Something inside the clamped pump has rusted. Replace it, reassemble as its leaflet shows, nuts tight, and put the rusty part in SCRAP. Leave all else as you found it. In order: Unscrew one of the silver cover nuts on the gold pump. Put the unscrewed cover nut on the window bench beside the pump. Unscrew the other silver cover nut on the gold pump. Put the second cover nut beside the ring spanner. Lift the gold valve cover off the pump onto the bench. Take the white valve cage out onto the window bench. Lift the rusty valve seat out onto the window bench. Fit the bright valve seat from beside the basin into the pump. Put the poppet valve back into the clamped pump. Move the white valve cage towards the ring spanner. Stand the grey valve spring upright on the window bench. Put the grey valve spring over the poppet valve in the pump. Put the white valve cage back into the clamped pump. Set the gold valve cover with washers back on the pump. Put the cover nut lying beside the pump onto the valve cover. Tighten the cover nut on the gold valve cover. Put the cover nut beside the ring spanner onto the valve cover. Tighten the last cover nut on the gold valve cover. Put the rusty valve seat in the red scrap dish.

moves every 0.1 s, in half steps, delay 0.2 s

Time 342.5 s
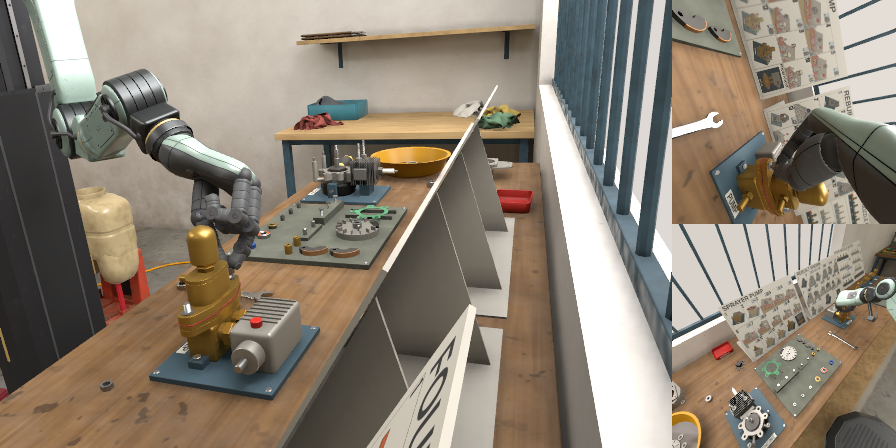C518 R464566412502583444600496497000t519547649i522567650m508552588r487548579e381534507

R499494513t501508497i502492497m500500498r500501497
Rt501514495i502487495m500500496r500500496
Ri502487495
R500500500m500500497r500500497
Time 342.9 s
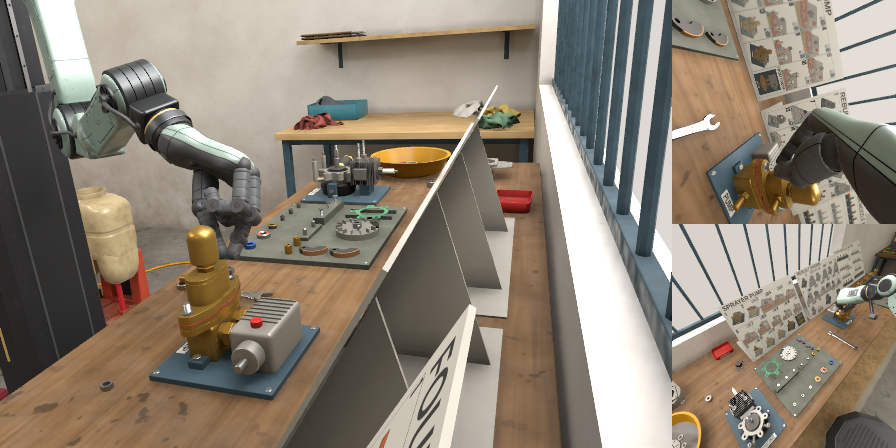C518 R464563413501583444600496497000t520550648i523564650m508553588r487549578e381535507

Rt502509497i502491497
Rt501497499i500502499m500500502r500500501
Rt500488500i499511500m500500505r500500504
Rt500486500i498513500r500500505
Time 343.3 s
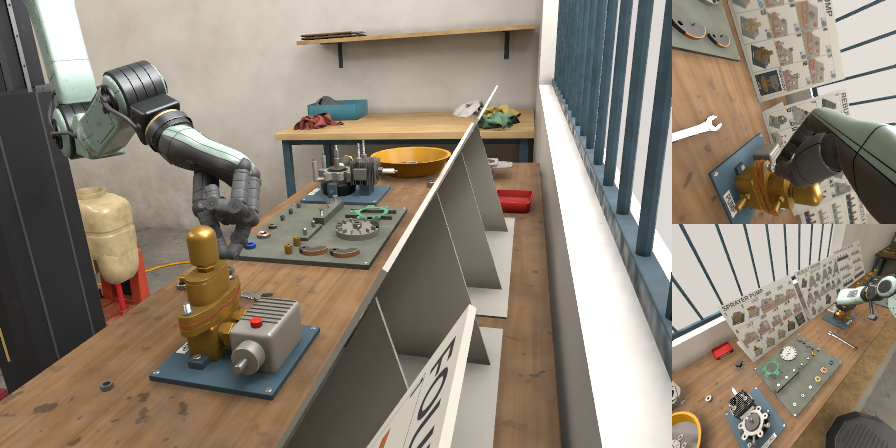C518 R464563413501583444600496497000t519550648i522564650m508553584r487549575e380535507

Rt500489501i499510501
Ri499504501
hold
hold
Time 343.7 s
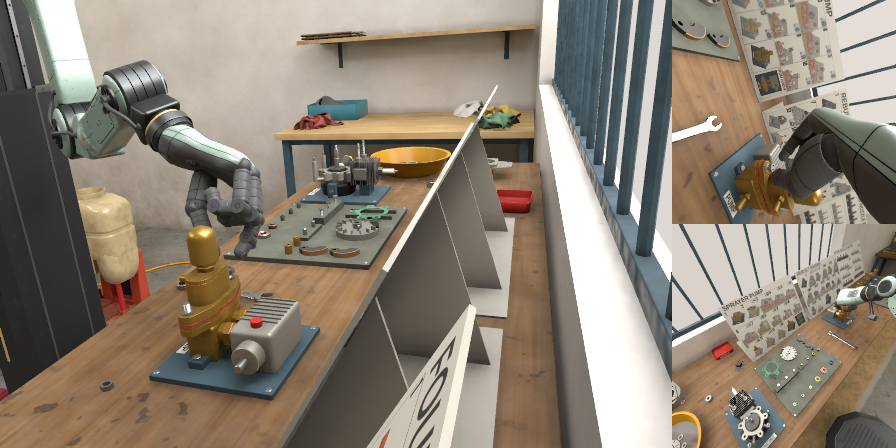C518 R464563413501583444600496497009t519536648i521576650m508553589r487548580e380535507

Rt500501500
hold
R502500499500506500500
R504502498500514500500
R504504498500520500500
